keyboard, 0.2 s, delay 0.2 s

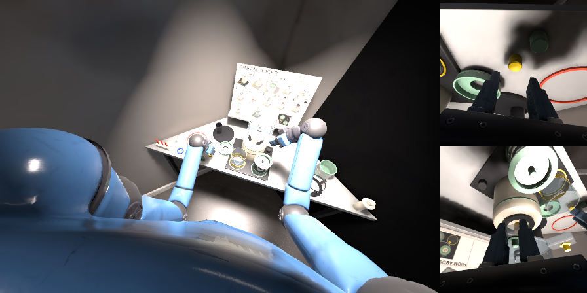R 267 588 419, -26 89 38, -83 1 -56, 19. L -64 765 479, 20 91 35, -88 0 48, 44. Base. Camera 1625, 0 83 55, 100 0 0

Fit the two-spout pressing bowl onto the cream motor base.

R> f6 x19
